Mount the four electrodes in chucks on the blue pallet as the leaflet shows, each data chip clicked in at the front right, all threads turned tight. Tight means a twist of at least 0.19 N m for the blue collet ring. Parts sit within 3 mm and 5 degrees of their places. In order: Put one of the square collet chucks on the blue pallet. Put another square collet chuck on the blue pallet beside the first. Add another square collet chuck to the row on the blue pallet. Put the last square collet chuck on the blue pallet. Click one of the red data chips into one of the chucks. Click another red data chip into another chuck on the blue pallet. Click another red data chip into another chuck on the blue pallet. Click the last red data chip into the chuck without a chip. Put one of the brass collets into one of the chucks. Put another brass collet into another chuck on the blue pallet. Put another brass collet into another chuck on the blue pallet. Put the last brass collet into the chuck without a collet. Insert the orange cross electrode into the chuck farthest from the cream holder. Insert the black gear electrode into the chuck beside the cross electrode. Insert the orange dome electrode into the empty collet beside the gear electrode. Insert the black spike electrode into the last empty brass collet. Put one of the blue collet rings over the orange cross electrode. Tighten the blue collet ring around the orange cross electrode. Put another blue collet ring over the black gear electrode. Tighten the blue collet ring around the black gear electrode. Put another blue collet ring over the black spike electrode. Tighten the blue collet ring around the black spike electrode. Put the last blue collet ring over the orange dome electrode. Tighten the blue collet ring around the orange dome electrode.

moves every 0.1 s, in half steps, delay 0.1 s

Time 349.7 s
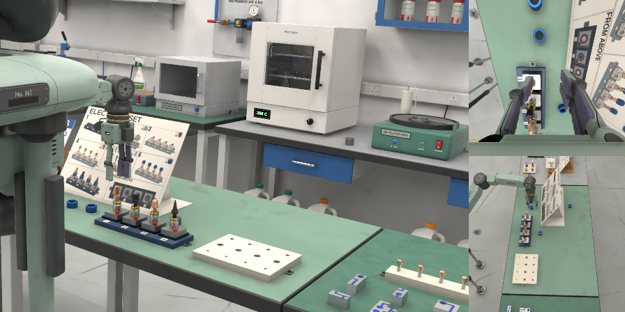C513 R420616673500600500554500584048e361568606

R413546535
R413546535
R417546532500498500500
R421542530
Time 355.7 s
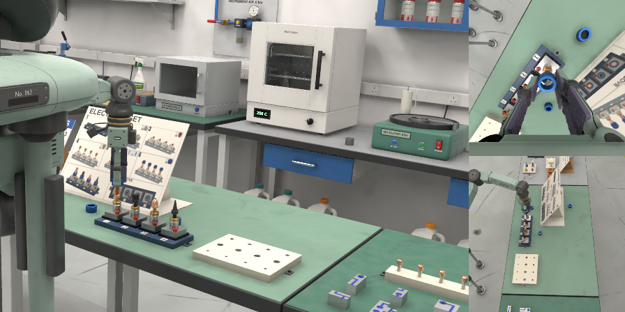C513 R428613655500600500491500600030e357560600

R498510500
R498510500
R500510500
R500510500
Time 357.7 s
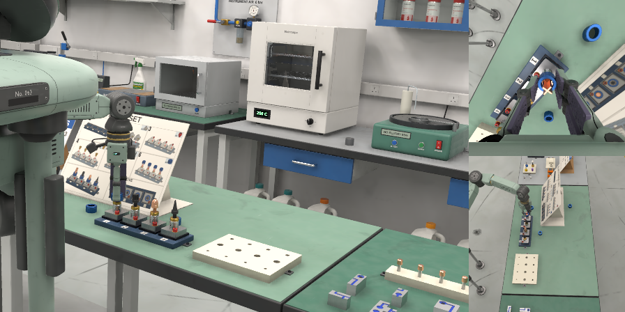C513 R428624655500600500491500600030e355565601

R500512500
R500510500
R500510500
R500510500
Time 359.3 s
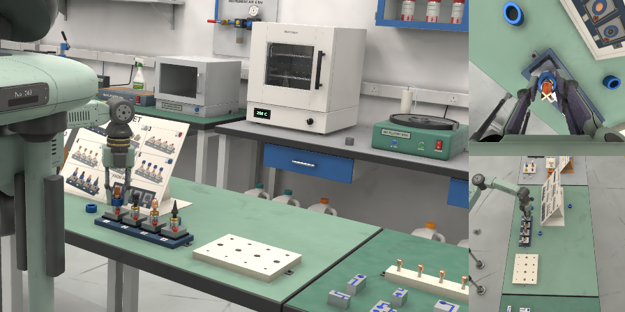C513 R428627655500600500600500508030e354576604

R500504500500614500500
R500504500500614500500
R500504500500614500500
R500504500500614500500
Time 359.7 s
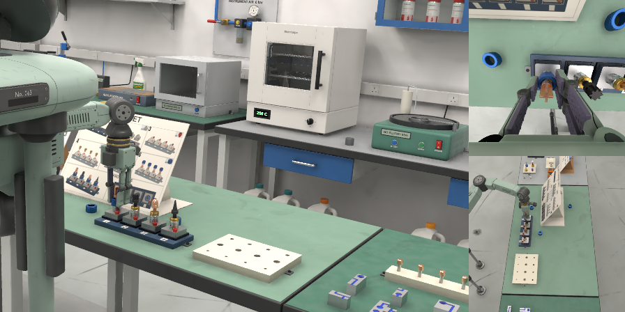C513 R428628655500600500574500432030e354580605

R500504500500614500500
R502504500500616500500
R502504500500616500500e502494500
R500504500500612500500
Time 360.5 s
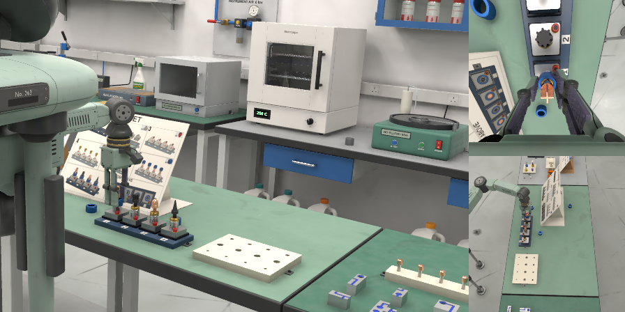C513 R428628655500600500432500426030e354582606

R500504500500612500500e499484496
R500504500500612500500
R500504498500608500500
R500504500500570500500
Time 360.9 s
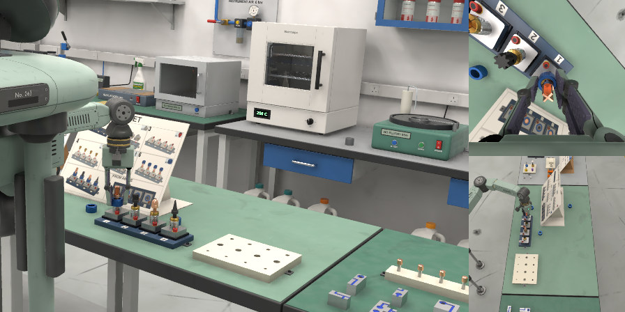C513 R428628655500600500400500499030e354581605

hold
hold
hold
R500500500
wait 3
R500500500500500500510
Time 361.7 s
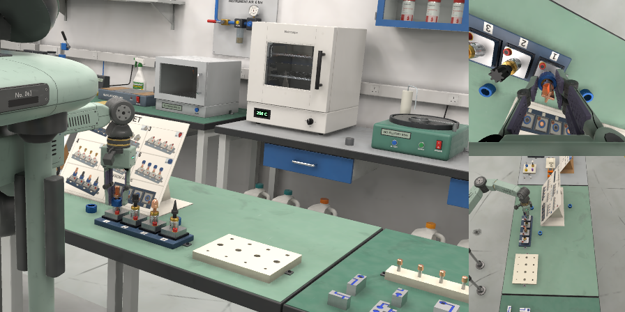C513 R428628655500600500402500519030e354582606

R500500500500500500508
hold
hold
R500500500500484500500
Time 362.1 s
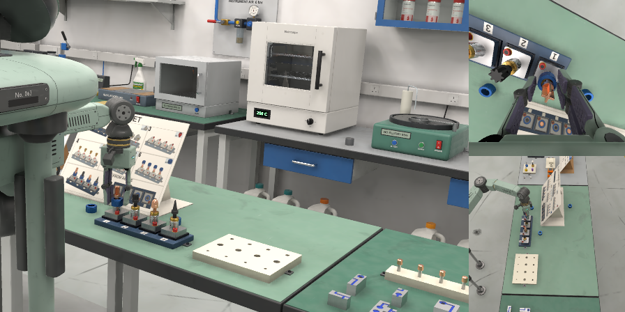C513 R428628655500600500402500519038e354582606

R500502500500442500500
R500502500500404500500
R500500498500388500500
R500500500500388500500
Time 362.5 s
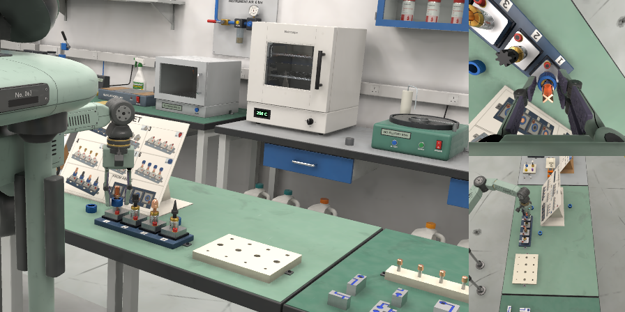C513 R428628655500600500404500471038e354581605

R500500500500388500500
R500500500500388500500
R500500500500386500500
R498500500500388500500
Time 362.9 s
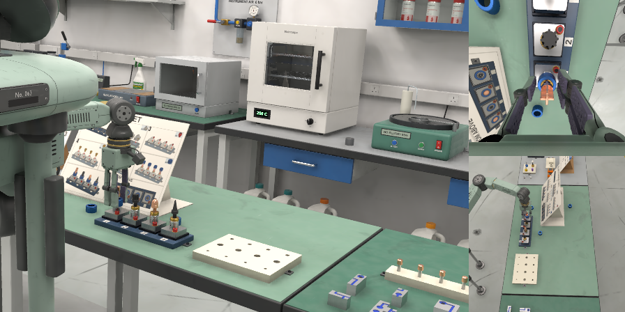C513 R428628655500600500466500406038e354576604

R498500500500386500500
R500500500500388500500
R500500500500388500500
R500500500500388500500
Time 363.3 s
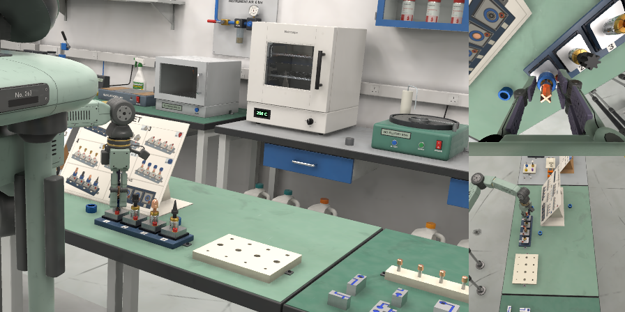C513 R428628655500600500547500412038e355571603

R498498500500386500500
R500500500500386500500
R500500500500388500500
R500500500500388500500e498502500
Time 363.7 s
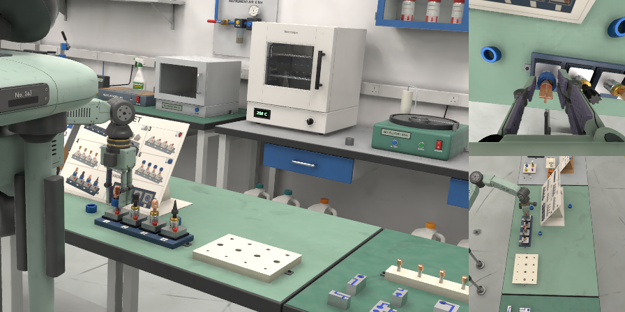C513 R428628655500600500597500476038e356565601

R500498500500388500500e496510501
R500500500500388500500e500500500
R500500500500386500500e498504500
R500500498500388500500
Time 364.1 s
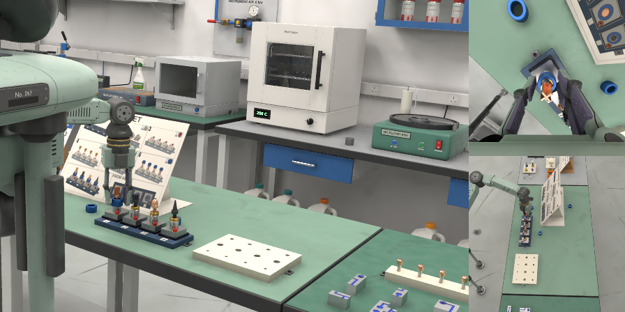C513 R428628655500600500583500555038e355566602

R500502500500386500500e498502500
R500500500500390500500e499508504
R500500500500388500500
R500500500500402500500
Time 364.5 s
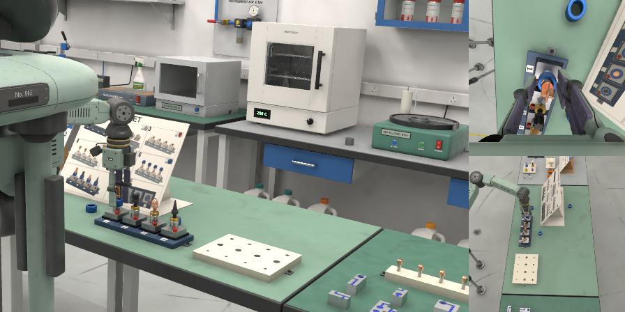C513 R428628655500600500514500599038e355566601

R500500498500448500500
hold
R500500500
R500500500500500500483
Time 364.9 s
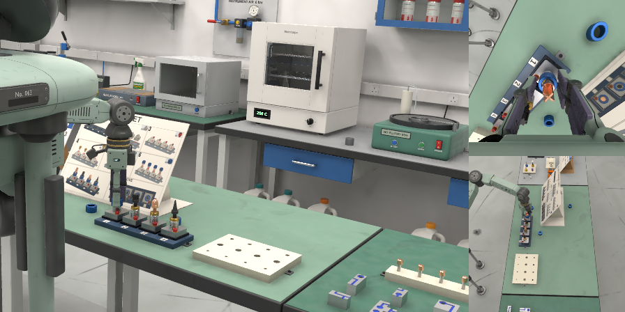C513 R428628655500600500491500600038e355564601

hold
R500500500
hold
hold
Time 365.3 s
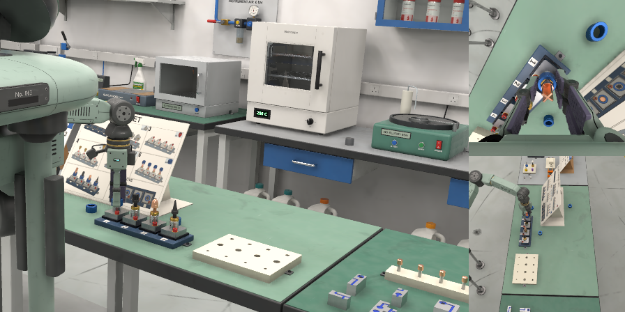C513 R428628655500600500491500600030e355564601

hold
R500500500500518500500
R500500500500560500500
R500500500500596500500e495532509
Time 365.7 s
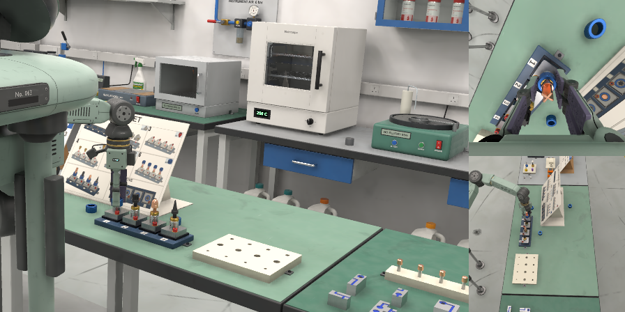C513 R428628655500600500510500599030e355565601

R500500500500610500500
R500500500500614500500
R500500500500612500500
R500500500500612500500
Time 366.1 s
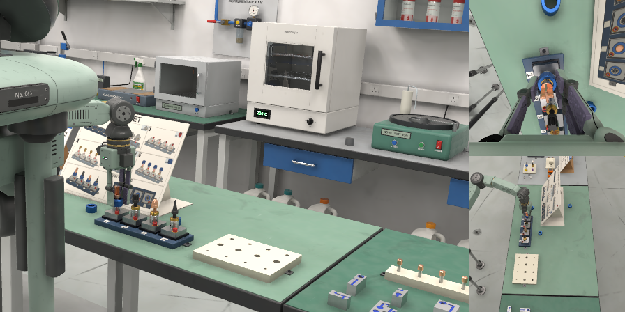C513 R428628655500600500580500560030e354571603

R500500500500614500500
R500500500500614500500
R500500500500614500500
R500500500500612500500
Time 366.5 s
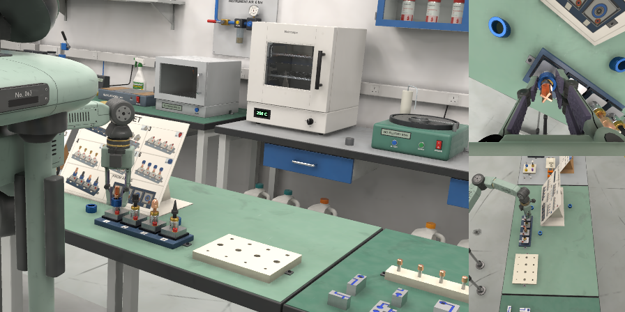C513 R428628655500600500600500491030e354575604

R500500500500612500500
R500500500500612500500
R500500500500610500500
R502500500500612500500e503520506
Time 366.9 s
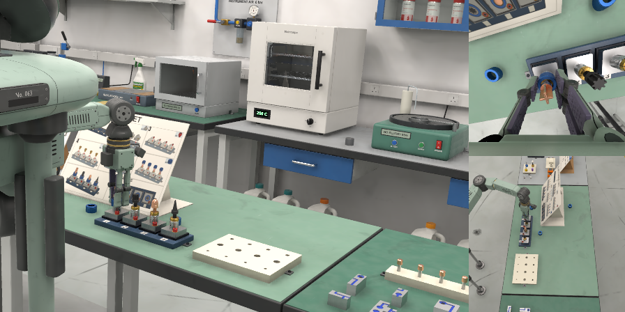C513 R428628655500600500553500415030e354580605

R502500500500614500500
R500500500500614500500
R500500500500614500500e500490498
R500500500500612500500
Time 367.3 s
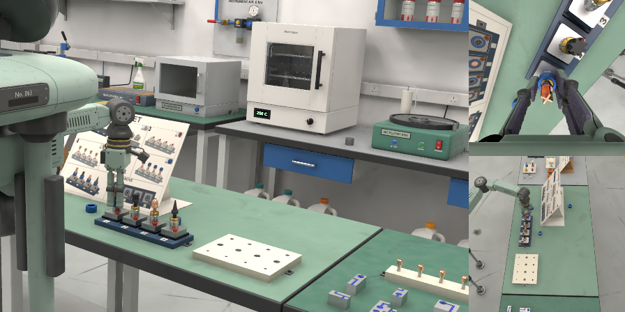C513 R428628655500600500482500402030e354582606

R502500500500612500500
R502500498500616500500
R500500498500612498500
R500500498500612500500e498504500
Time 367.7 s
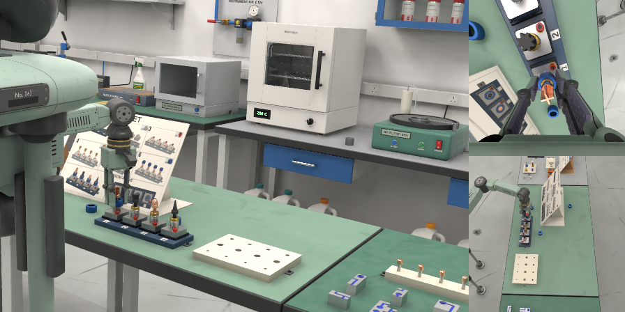C513 R428628655500600500415500448030e354583606

R502500498500612500500e499480496
R502500498500594500500
R500500498500552500500
hold
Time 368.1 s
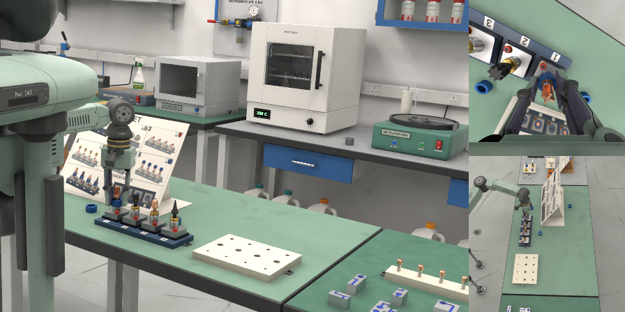C513 R428628655500600500402500519030e354581605

hold
R502500498500500500510
R502500498500500500508
hold
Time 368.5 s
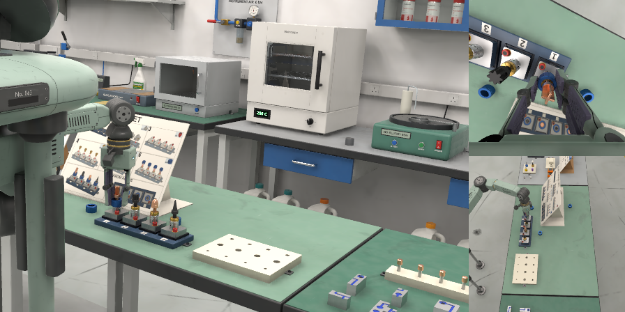C513 R428628655500600500402500521035e354581605

hold
R498500502500496500500
R498500502500462500500
R500500500500418500500
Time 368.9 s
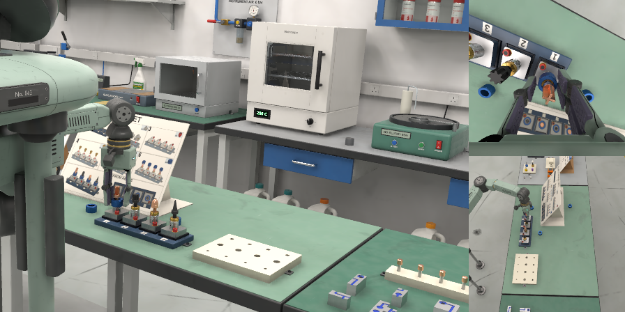C513 R428628655500600500401500516038e354581605

R500498500500394500500
R500498500500388498500
R500500500500386498500
R500500500500390500500
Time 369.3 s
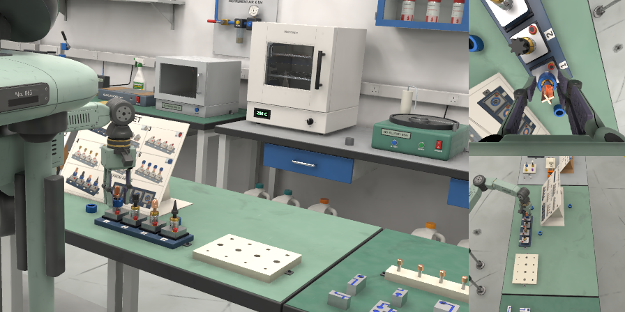C513 R428628655500600501418500443038e354578605

R500500500500388500500
R498500502500386500500
R498500500500386500500
R500500500500386500500
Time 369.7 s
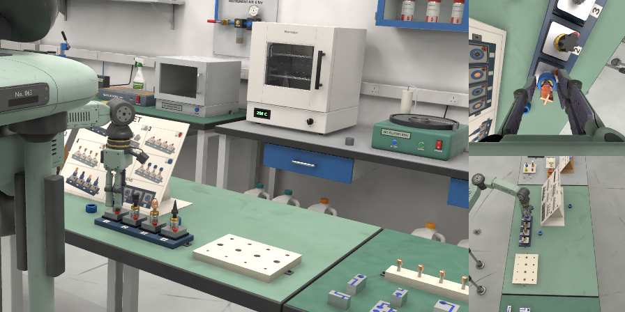C513 R428628655500600500487500401038e354574604

R500500500500388500500
R500500500500388500500
R498500500500388500500
R500500500500386500500
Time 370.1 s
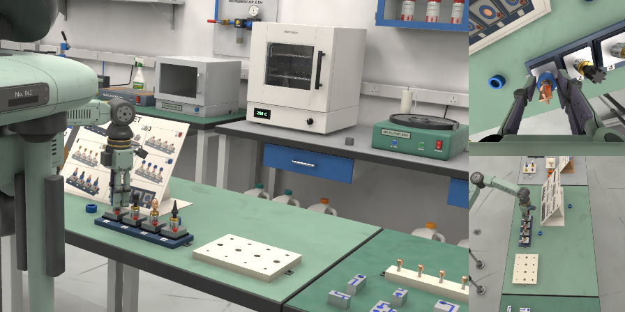C513 R428628655499600500564500423038e355569603

R500500500500384500500e498498498
R500498498500388500500
R500500500500390500500e498498498
R500500500500388500500e498504500
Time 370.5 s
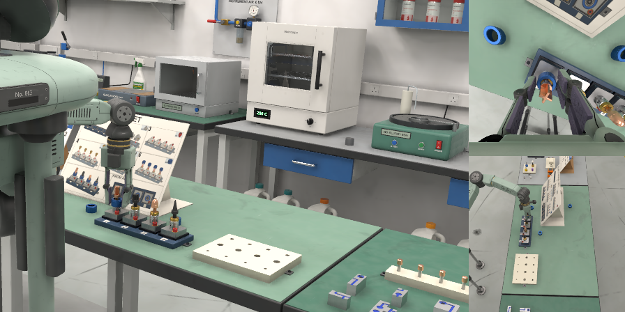C513 R428628655500600500600500496038e355566602

R500500500500384500500
R500500500500388500500e498504500
R500498500500390500500e498508502
R500502500500390500500
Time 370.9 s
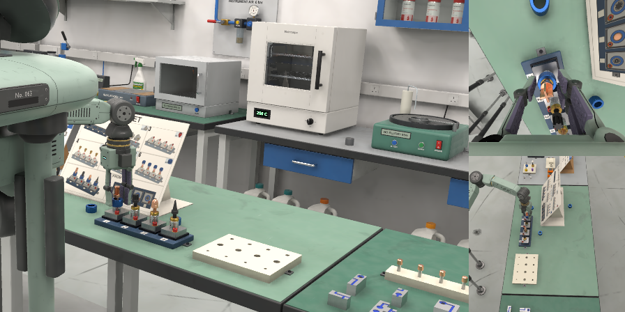C513 R428628655500600500570500572038e355566602

R500500500500388500500
R500498498500390500500e507474493
R500500498500424500500
R500500500500468500500
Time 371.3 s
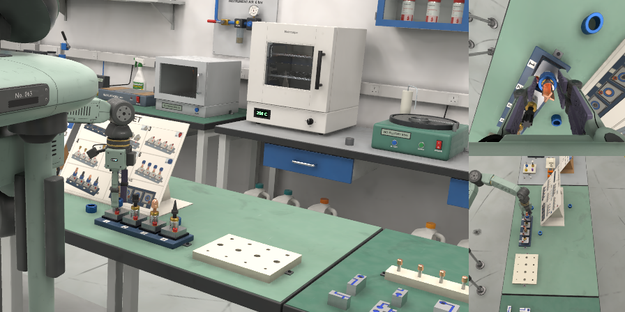C513 R428628655500600500494500600038e356562600

R500500500
R500500500500500500483
hold
hold
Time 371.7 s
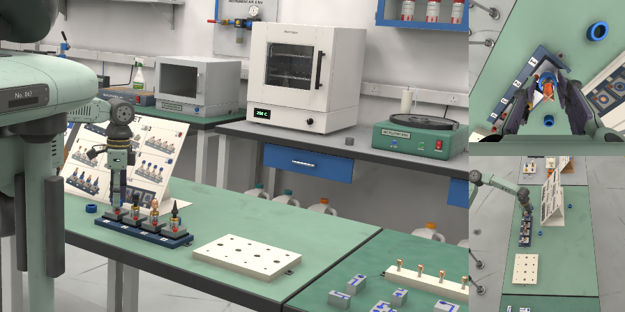C513 R428628655500600500491500600033e356562600

hold
hold
hold
R500500500500504500500
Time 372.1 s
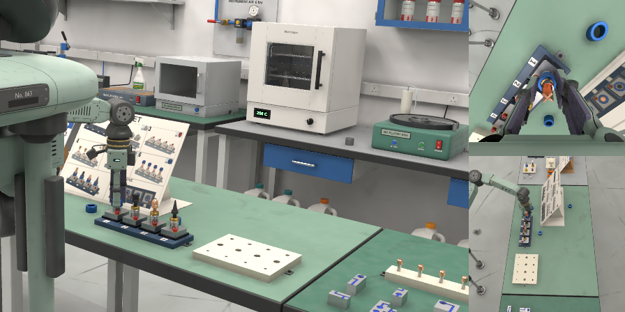C513 R428628655500600500491500600030e356562600

R500500500500538500500
R500500500500582500500
R500500500500608500500
R500500500500610500500
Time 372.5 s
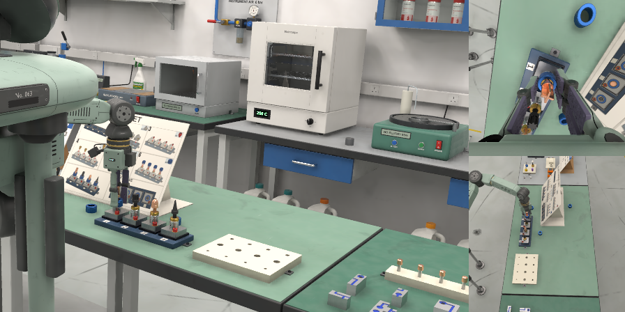C513 R428628655500600500540500592030e355565601

R500500500500614500500
R500500500500614500500
R500500500500614500500
R500500500500614500500
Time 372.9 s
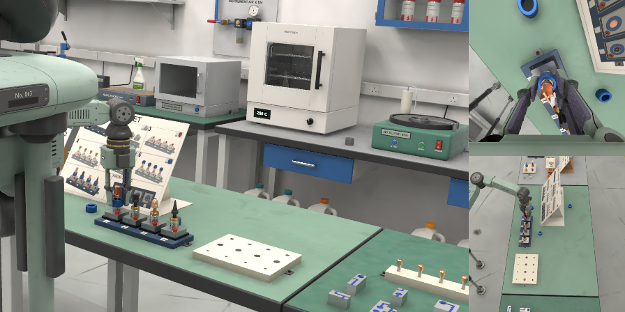C513 R428628655500600500590500543030e354569602

R500500500500614500500
R500500500500612500500
R500500500500614500500
R502500500500612500500e501526508
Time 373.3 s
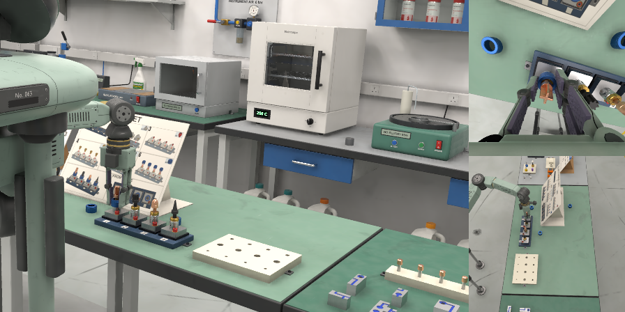C513 R428628655500600500587500451030e354575604

R502500500500612500500
R502500500500614500500
R502500500500612500500
R502500500500612500500
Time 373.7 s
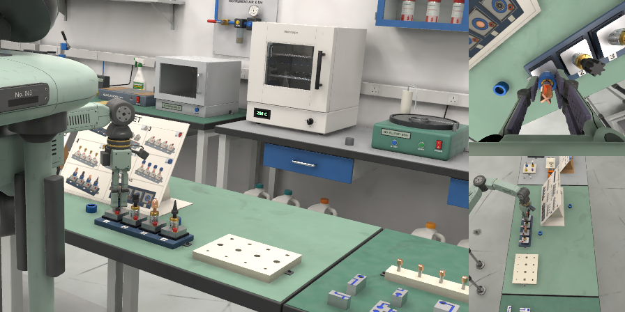C513 R428628655499600500533500405030e354579605

R502500500500612500500
R502500498500612498500
R502500498500612500500
R502500498500616500500e498494498
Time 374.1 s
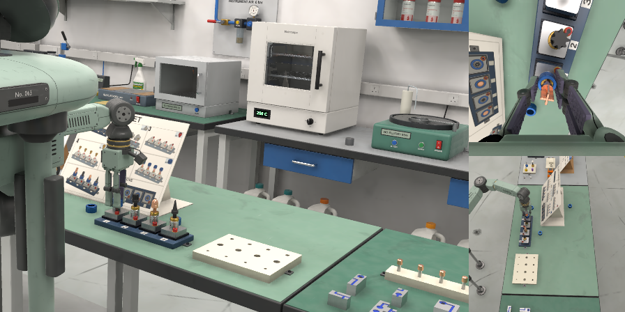C513 R428628655500600500443500418030e354583606

R502500498500614500500
R500500498500610500500
R500500498500574500500
R500500498498532500500
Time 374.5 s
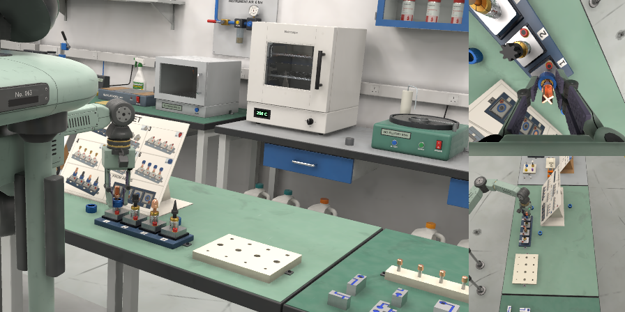C513 R428628655500600501403500476030e354583606

hold
R500500498500500500500
hold
R500500498500498500510
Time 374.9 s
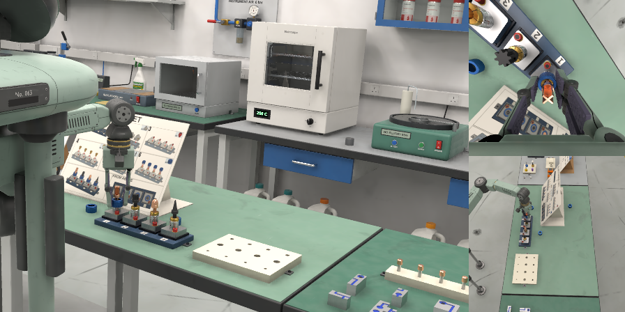C513 R428628655500600501402500480030e354583606

R500500498500500500508
hold
hold
R500500502500496500500
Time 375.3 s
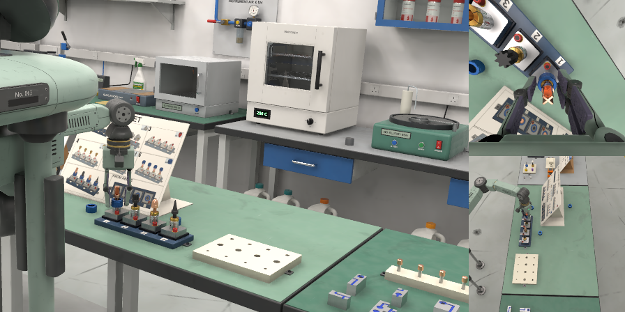C513 R428628655500600501402500480038e354583606

R500500502500460500500
R500500500500418500500
R500500500500394500500
R500500500500388500500
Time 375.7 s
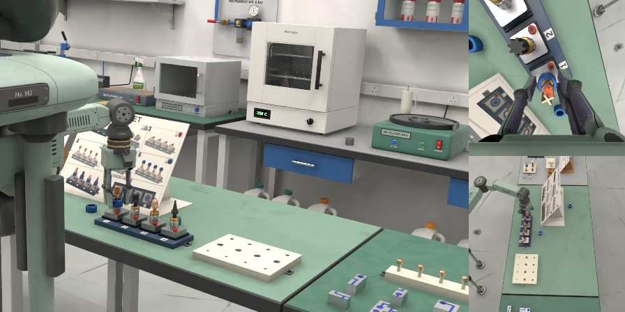C513 R428629655500600501417500444038e354582605

R500500500500386500500
R500500500500388498500
R498500500500386500500
R500500500500388500500
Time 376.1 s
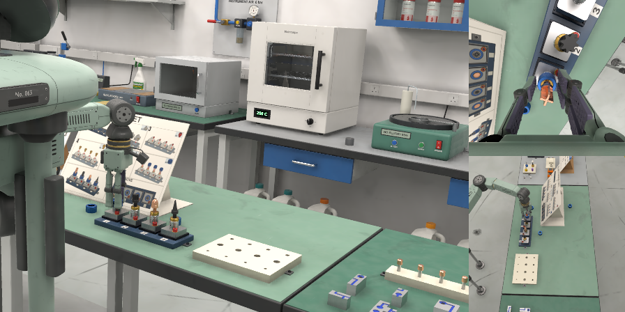C513 R428629655500600500487500401038e354578605

R500500500500386500500
R498500500500386500500
R498498500500388500500
R500498500500386500500
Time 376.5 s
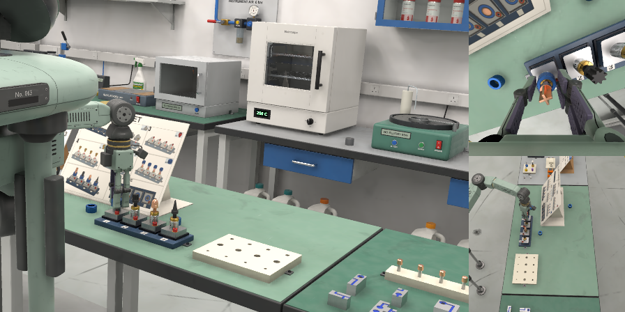C513 R428629655499600500565500424038e354574604

R500500500500388500500
R500500500500386500500
R500500500500388500500
R500500500500388500500e501488496
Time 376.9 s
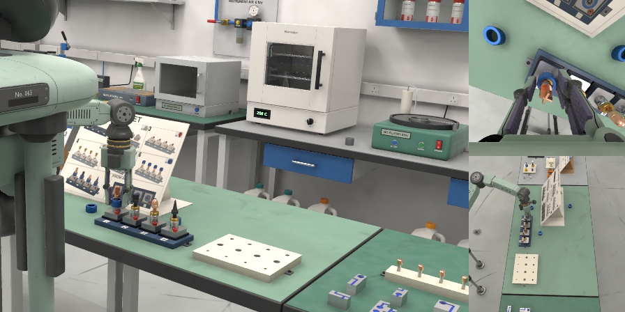C513 R428628655500600499600500497038e355568602

R500500500500388500500e498498498
R500500498500386500500
R500500498500390500500e498504500
R500498500500388500500e498508502
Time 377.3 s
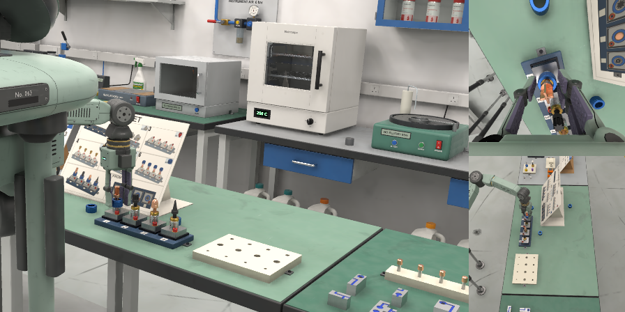C513 R428628655500600500570500572038e355565601

R500502500500386500500
R500500500500390500500
R502498500500426500500
R500500500500468500500
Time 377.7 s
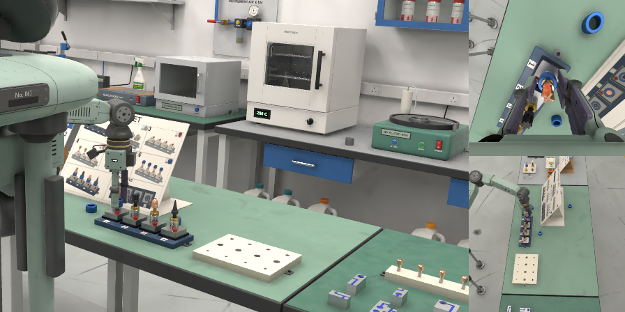C513 R428628655500600500498500600038e356564601

R500502500500494500500
R500500500500500500483
hold
hold
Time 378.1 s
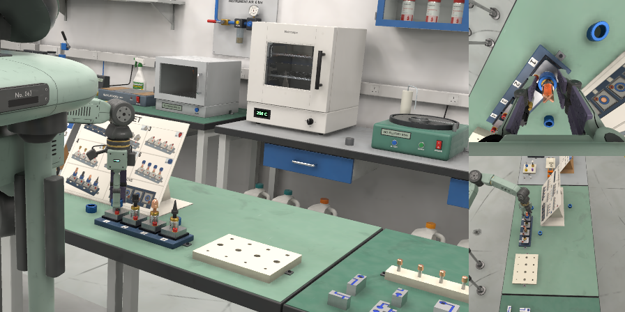C513 R428628655500600500491500600035e356562600

hold
hold
hold
R500500500500502500500
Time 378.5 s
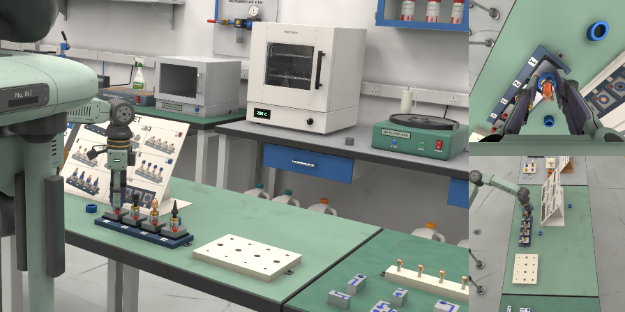C513 R428628655500600500491500600030e356562600

R500500500500538500500
R500500500500582500500
R500500500500608500500
R500500500500612500500
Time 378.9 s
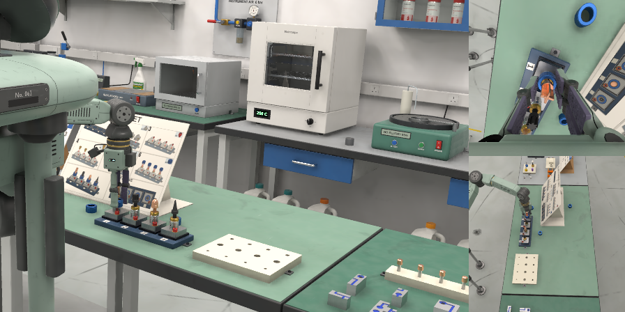C513 R428628655500600500540500592030e355566602

R500500500500612500500e493536509
R500500500500612500500
R500500500500614500500
R500500500500612500500
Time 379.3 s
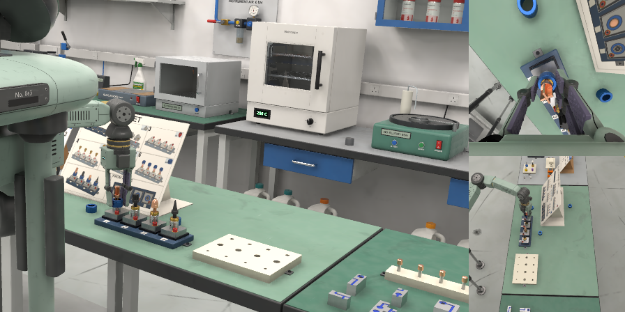C513 R428629655500600499591500542030e354571603

R500500500500614500500
R500500500500614500500
R500500500500614500500
R502500500500614500500
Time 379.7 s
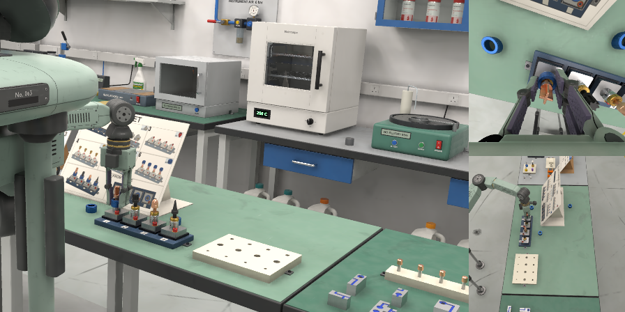C513 R428629655499600500592500461030e354576604

R502500500500614500500
R502500500500616498500
R502500500500616498500
R502500500500612500500
